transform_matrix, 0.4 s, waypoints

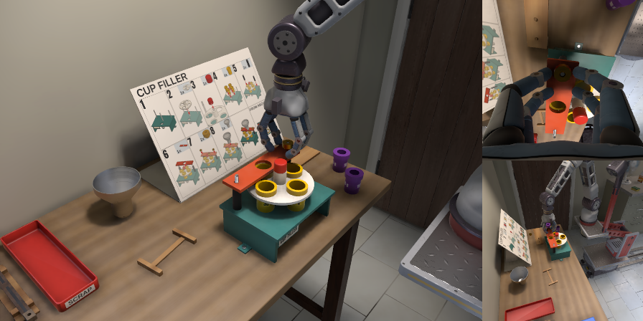R 720 169 163, 0 0 -100, -99 -15 0, 31, tips 18 -23 146, 18 24 147, -18 23 147, -18 -23 146. Base. Camera 236 836 657, 57 -61 -55, -74 -68 -1
matrix: 0.145 -0.989 0.003 0.720 -0.989 -0.145 -0.005 0.169 0.005 -0.002 -1.000 0.163; gripper: 0.031; thumb: 0.018 -0.023 0.146; index: 0.018 0.024 0.147; middle: -0.018 0.023 0.147; ring: -0.018 -0.023 0.146
base: 0.000 0.000 0.000

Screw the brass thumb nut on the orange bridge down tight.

matrix: 0.050 -0.999 0.002 0.721 -0.999 -0.050 -0.005 0.169 0.005 -0.002 -1.000 0.163; gripper: 0.020; thumb: 0.018 -0.018 0.146; index: 0.018 0.019 0.147; middle: -0.018 0.018 0.147; ring: -0.018 -0.019 0.146
